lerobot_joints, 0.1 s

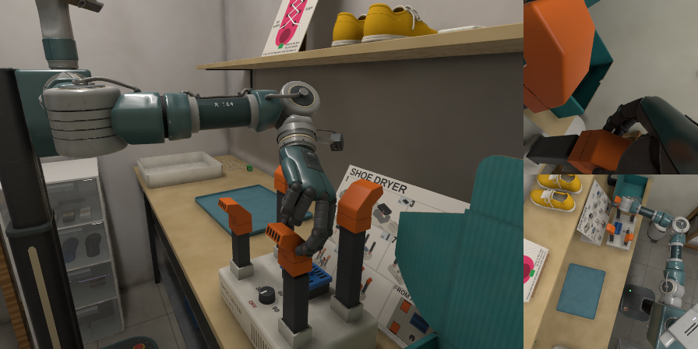R joints 45 88 -44 81 46 -104 70, 340 -680 260, -39 -1 -92, -2 -100 1, 40, tips 15 18 124, 24 73 125, 7 73 125, -10 43 56, -22 42 51. Torso joints 752. Base. Camera 93 -1032 497, 45 84 -30, 88 -48 -1
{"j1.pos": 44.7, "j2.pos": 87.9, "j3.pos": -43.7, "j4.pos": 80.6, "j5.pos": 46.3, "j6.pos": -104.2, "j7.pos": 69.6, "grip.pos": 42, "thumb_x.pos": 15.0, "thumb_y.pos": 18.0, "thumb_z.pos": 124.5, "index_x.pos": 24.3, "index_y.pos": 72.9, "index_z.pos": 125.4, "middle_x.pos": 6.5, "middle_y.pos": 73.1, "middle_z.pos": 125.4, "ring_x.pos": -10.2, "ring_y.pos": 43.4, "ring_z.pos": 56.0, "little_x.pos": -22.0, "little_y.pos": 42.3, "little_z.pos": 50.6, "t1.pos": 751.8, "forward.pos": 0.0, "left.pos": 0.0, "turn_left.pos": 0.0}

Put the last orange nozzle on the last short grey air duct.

{"j1.pos": 44.5, "j2.pos": 88.5, "j3.pos": -43.7, "j4.pos": 80.8, "j5.pos": 47.4, "j6.pos": -102.7, "j7.pos": 69.6, "grip.pos": 27, "thumb_x.pos": 16.7, "thumb_y.pos": 37.2, "thumb_z.pos": 120.5, "index_x.pos": 23.0, "index_y.pos": 63.1, "index_z.pos": 123.5, "middle_x.pos": 6.0, "middle_y.pos": 63.9, "middle_z.pos": 122.9, "ring_x.pos": -10.3, "ring_y.pos": 43.5, "ring_z.pos": 55.9, "little_x.pos": -21.6, "little_y.pos": 42.4, "little_z.pos": 50.5, "t1.pos": 751.8, "forward.pos": 0.0, "left.pos": 0.1, "turn_left.pos": 0.0}
